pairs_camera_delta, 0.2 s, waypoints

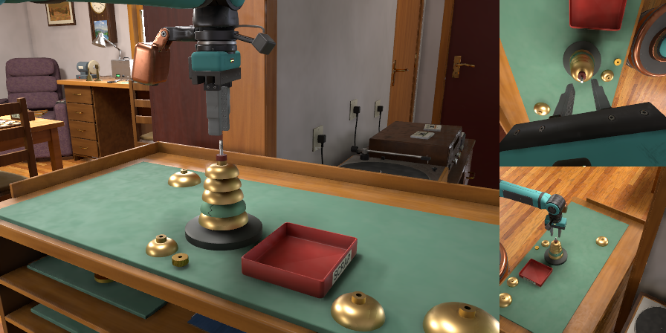R -51 -69 710, 0 96 28, -26 27 -93, 32. Camera 341, -1 -96 -28

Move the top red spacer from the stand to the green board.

position x=+2 y=+2 z=+1 rotation rx=+0.1 ry=+0.0 rz=-0.1
